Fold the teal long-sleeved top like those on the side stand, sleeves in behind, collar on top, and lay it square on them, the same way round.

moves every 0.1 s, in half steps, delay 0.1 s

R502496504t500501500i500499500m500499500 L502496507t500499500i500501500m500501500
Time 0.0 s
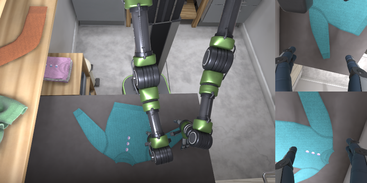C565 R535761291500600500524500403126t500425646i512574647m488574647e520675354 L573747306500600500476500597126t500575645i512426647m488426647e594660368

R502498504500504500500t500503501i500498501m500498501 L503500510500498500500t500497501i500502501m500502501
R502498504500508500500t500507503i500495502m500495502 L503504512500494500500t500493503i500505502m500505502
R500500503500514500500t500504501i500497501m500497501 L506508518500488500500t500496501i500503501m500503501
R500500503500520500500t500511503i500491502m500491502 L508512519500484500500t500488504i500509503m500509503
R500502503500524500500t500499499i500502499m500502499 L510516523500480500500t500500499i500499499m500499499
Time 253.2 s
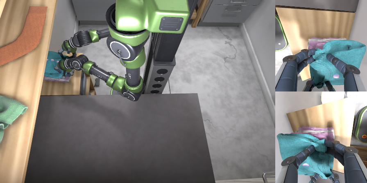C565 R395773437462592489592538502023t500477645i512516644m488519645e510724481 L395772407463592512408462506027t500522645i512479645m488476646e508725359

Ri500498500m500496499 Lt500490496i500505499m500508498
Rt500504499i500501501m500499500 Lt500494498m500505499
Rt500501501i500502502m500501501 Lt500498500i500499501m500501500
Rt500499501i500503502 Lt500502502m500499502
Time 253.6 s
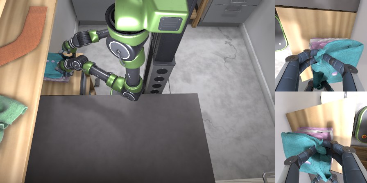C565 R395773437463592489593538502012t500484643i512512644m488514644e510724481 L395773407464592512407463506011t500513642i512486644m488484644e508725359

Rt500499501m500502501 Li500497502m500498502
Lt500502501
Rt500499501m500502501 Lt500501501
Ri500504502
Lt500501501
R503496500t500499500i500505502m500503501 L503496500t500502501i500496502m500497501
R503490500500500497500t500498500i500506502m500504501 L501490498t500503501
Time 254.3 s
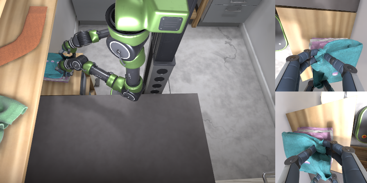C565 R395773437462592490592538502014t500482645i512512645m488515645e510724481 L395773407464592512407463506015t500516645i512486645m488484646e508725359

R500488500501498488500t500493501i500511502m500509502 L498488499497500490500t500508501i500491502m500493501
R499490502503498477500t500497500i500507501m500504501 L494490498496502479500t500504500i500495501m500498500
R496494502501496476500t500491501i500512501m500508501 L493494499496504476500t500508500i500490501m500493500
R494496501500496480500t500498500i500507501m500502500 L492496501498504480500t500502500i500497500m500498500
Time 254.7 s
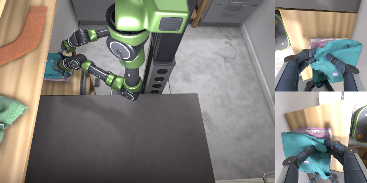C565 R395772437469595490595532503025t500478645i512520646m488521647e508725480 L395772407469594511405468506026t500522646i512479647m488479646e507725360

R494498501501498486500t500494500i500508500m500507500 L493498499498502486500t500507500i500493500m500493500
R493498499502498491500t500498500i500502500m500502500 L493498499499500492500t500502500i500498500m500498500
R494498501501500493500t500494500i500504500m500506500 L496498499499500492500t500506500i500494500m500494500
R494498501499500494500i500503500 L494498501i500496500
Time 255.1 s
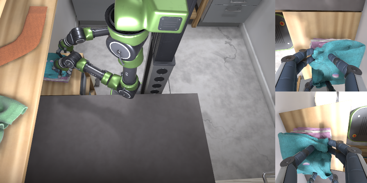C565 R394772437477597490597523505037t500473646i512527647m488526647e503725477 L394772407477597511403477508037t500528646i512473647m488474646e502725363

R494498501
L497500500500500497500
hold
hold
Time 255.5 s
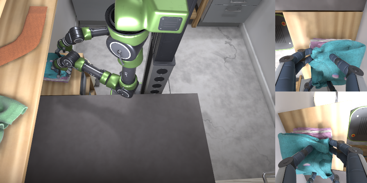C565 R393772437479597490597522505044t500469646i512530647m488530647e502725477 L393772407479597511403479508043t500531646i512470647m488470647e500725364

hold
L501498498
R501500498501500498500
R500502500501498493500 L500500500499502494500
R497502500501498488500 L498502499500502490500
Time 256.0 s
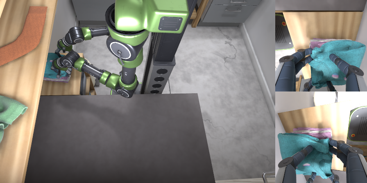C565 R393772437480597490598521505044t500469646i512530647m488530647e501725476 L393772407480597511402479508043t500531646i512470647m488470647e500725364

R494502501500498487500 L497502500500502487500
R492500501499498489500 L496502499500502487500
R492500501
R492500501 L497500500
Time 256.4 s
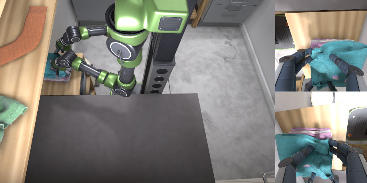C565 R392772437486598490599515506044t500469646i512530647m488530647e498725475 L392772407487599511401486509043t500531646i512470647m488470647e496725365

R490498500 L497500500
R490498500 L497500500
hold
L498498499
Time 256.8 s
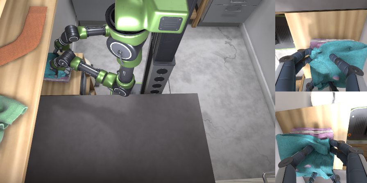C565 R390772437486599489599514506044t500469645i512531647m488530647e496725474 L392772407487599511401486509043t500531646i512470647m488470647e495725366

hold
hold
R503500500
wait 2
Rt500499500
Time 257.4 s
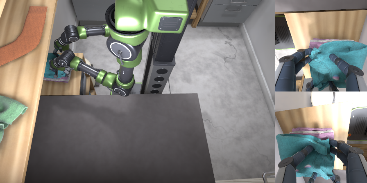C565 R390772437486599489599514506044t500469645i512530647m488530647e496725474 L391772407487599511401486509044t500531646i512470647m488470647e495725366

Rt500496500i500503500m500503500 Lt500503500i500497500m500497500
R504498501t500495500 L504500501
R507498501t500493500i500506500m500505500 L507498501t500505500i500496500m500496500
R510498500502502501500t500493500i500506500m500505500 L510498500500498503500t500505500i500496500m500495500
R513496500500502503500t500493500m500505500 L511494499i500496500
R513490500501500506500t500492500i500504500m500505500 L514490498501500506500t500505500i500495500m500494500
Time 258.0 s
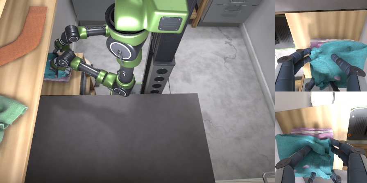C565 R391772437486598490599515506057t500461645i512536647m488535647e497725475 L392772407487599511401486509054t500536646i512465647m488465647e497725365

R512484501501500506500t500492500i500505500m500506500 L511484499501500506500t500504500i500495500
R510476500499502507500t500495500i500504500 L511478499501498506500t500505500i500495500m500495500
R510470503498504506500t500497500i500506500m500506500 L507472498502496507500t500504500i500496500m500496500
R512460504496506505500t500499500 L508460496502494507500t500506500i500494500m500495500
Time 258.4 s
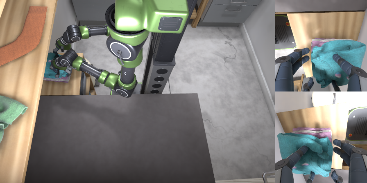C565 R393769437483598490598518505069t500455645i512541647m488541647e500725476 L394769407484598511402483508064t500541646i512460647m488460647e499725364

R512450507497506508500t500497500i500506500m500506500 L506450492504494508500m500496500
R509442507497506508500t500496500i500506500m500506500 L507442491504494508500t500507500i500493500m500493500
R508438509497508508500t500496500i500505500 L506438489504494508500t500504500i500496500m500495500
R506438512497508508500t500494500i500507500m500507500 L504438485502492507500t500508500i500492500m500492500
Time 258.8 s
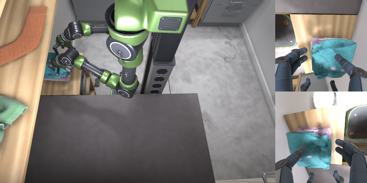C565 R394762438479597489598521502078t500452645i512547647m488547647e502725477 L394762406480597512402479505075t500547646i512455647m488455647e501725364

R505438517498508509500i500505500m500505500 L502438484502492507500t500504500i500495500m500495500
R502438520499506507500t500493500i500507500m500508500 L500438480502492507500t500508500i500491500m500491500
R500440520499506507500m500505500 L500440480502494507500t500505500i500495500m500495500
R501448518501506506500t500494500i500506500m500506500 L499448482501494506500t500507500i500493500m500493500
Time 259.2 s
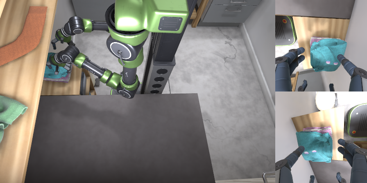C565 R394753441475596488597525497091t500446646i512553647m488553647e504725477 L394753403475596513403475500089t500554646i512447647m488447647e502725363

R499460514 L500460484
R500474510500502503500 L500474490500498503500
hold
L501494498
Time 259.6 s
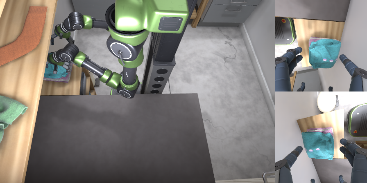C565 R394747443472595489596527495100t500441646i512558647m488558647e503725477 L394747401473595513404473498100t500559646i512442647m488442647e502725363

hold
hold
R498498499498502499500m500501500 L499498502500498500500
R495498496497502498500t500504500i500497500m500498500 L493500505501498498500t500497500i500502500m500503500
R491498495494502498500t500503500 L489500507504498498500t500498500
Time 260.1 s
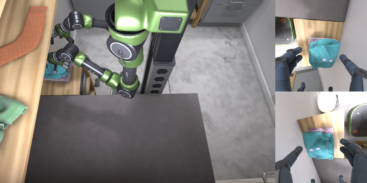C565 R393747443472595489596527495100t500441646i512558647m488558647e503725477 L394746401473595513404473498100t500559646i512442647m488442647e502725363

R487500494494502498500i500499500m500499500 L485500509505498497500i500501500m500502500
R484500495492504497500t500506500i500495500m500496500 L483498509508498496500t500494500i500505500m500505500
R481500492492504494500t500505500 L480498512509496495500t500496500i500504500
R479498491491504493500t500505500 L478498515511496493500t500496500m500505500
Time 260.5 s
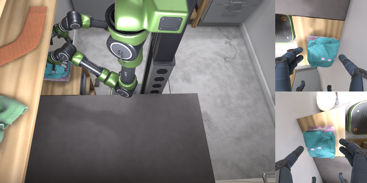C565 R391747442474595486596525493092t500446646i512554647m488555647e501725476 L391746402475596515403475496092t500555646i512445647m488446647e499725364

R476498489491504493500t500505500i500496500m500493500 L475498516509496492500t500496500i500507500m500505500
R474498487491504493500t500505500i500496500m500491500 L472498516509496492500i500509500m500505500
R471498488491504493500t500505500i500492500m500489500 L471498518509496492500t500492500m500508500
R470498486491504493500t500505500i500495500m500496500 L471498518509496492500t500491500m500505500
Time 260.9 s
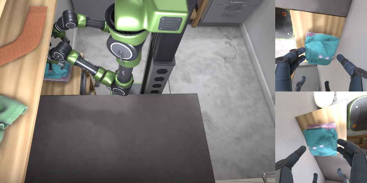C565 R387747440478596481597521489080t500452646i512549647m488548647e495725474 L387746405478596520402479493081t500550646i512453647m488452647e494725366

R470500486492504491500t500505500i500492500m500496500 L471500518507496491500i500505500m500505500
R468502485492504491500t500505500i500495500m500496500 L470502519507496491500i500505500m500505500
R468506485492504491500t500505500i500492500 L468506518507496488500t500495500m500505500
R468510482491504488500t500505500i500495500m500495500 L468510518507496488500t500495500i500505500m500505500
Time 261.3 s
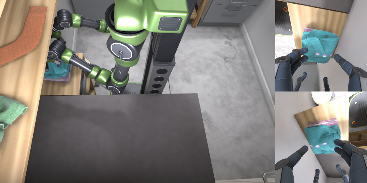C565 R382747438482596477598515486066t500458646i512541647m488541647e487725472 L382747408483596524402486490066t500542646i512459647m488459647e485724369

R468514482491504488500t500505500i500495500m500495500 L468514518507496488500i500505500m500505500
R468518482493504489500t500505500i500495500m500495500 L470518519506496489500t500495500i500505500m500505500
R470520484495502491500t500505500i500495500m500495500 L471520518505496491500t500495500i500505500m500505500
R472522483495502491500t500505500i500495500m500495500 L472520516505498491500t500495500i500505500m500505500
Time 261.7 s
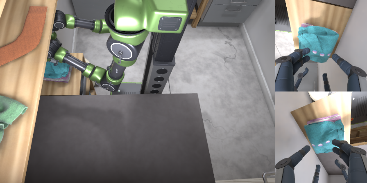C565 R376750435488596473598508484055t500464646i512535647m488536647e480724470 L376750411489596527401492487055t500536646i512464647m488464647e478723372

R474522485496502492500t500505500i500495500m500494500 L475522516505498491500t500495500i500505500m500505500
R478524485496502492500t500505500i500495500m500494500 L478524515503500492500t500494500i500505500m500505500
R480524487498500493500t500505500i500495500m500494500 L482526514503500492500t500494500i500506500m500505500
R481528488499498494500t500502499i500498499m500498499 L483528512501500493500i500506500m500505500
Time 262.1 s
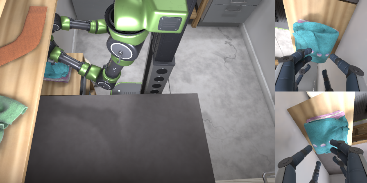C565 R373753433492596472598503483045t500469646i512530647m488531647e476723469 L373753413493596528401497487045t500531646i512469647m488469647e474722373

R483530489499498494500t500505499i500496499m500495499 L486530512t500496499i500503499m500503499
R487534490499498494500t500502500i500498500m500498500 L488532509499502494500t500492498i500506499m500506499
R492536494499498494500t500505499i500496499m500495499 L492534507t500499500i500502500m500502500
R494534495501498496500t500500501i500499500m500499500 L495534503501502496500t500501500i500501500
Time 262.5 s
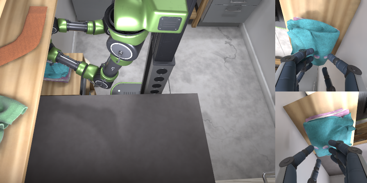C565 R370758431495596471599500484037t500473645i512527646m488527647e473722468 L370758415497596529401500487033t500524645i512474646m488474646e471720374

R497532498t500503500i500497500m500497500 L496534502500502497500
R498530499501500496500t500499501i500500501m500501501 L497530500500502497500
R500528500m500501500 L497528500t500501500
R500524500500500497500m500501500 L500524500500500497500
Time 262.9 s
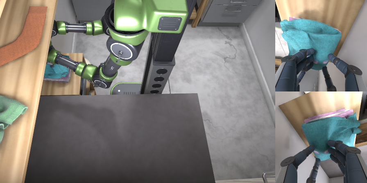C565 R369764431498596472599498485034t500474645i512525646m488525647e471721467 L369763415499596528401502488035t500527645i512474646m488474647e469720374

R500522500 L500522500
R500518500 L500518500
R500514500 L501514498
R502510501 L503510500
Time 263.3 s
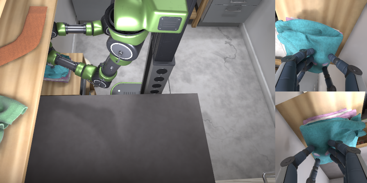C565 R369767431499596472599497485035t500473646i512526647m488526647e470721467 L369767415500596528401504488036t500527645i512474646m488474647e469720374

hold
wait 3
Rt500499500
hold
hold
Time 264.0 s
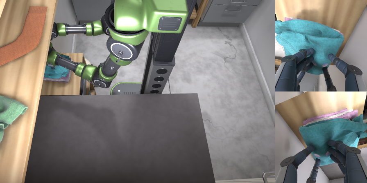C565 R369768431499596472599497485036t500473646i512526647m488526647e471721467 L369768415500596528401504488036t500527645i512474646m488474647e469720374

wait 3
R501502498 L501502498
R501504498 L501504498
R501508498t500500499 L501506498
R503508500 L502508501
R503508500 L502508501
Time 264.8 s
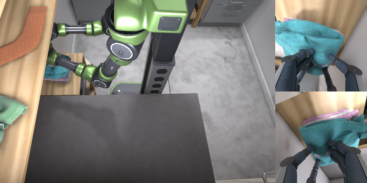C565 R369769431499596472599497485036t500473645i512526647m488526647e471721467 L369769415500596528401504488036t500527645i512474646m488474647e469720374

R502508501i500501500 L502506501
hold
Rt500499501
Rm500501500
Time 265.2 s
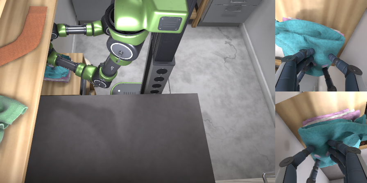C565 R369770431499596472599497485036t500473645i512526647m488526646e471721467 L369770415500596528401503488036t500527645i512474646m488474647e469720374

Li500499500
L503500500
hold
Li500499501
hold
R503502500 L501502498
R503504500 L501504498
R503506500
hold
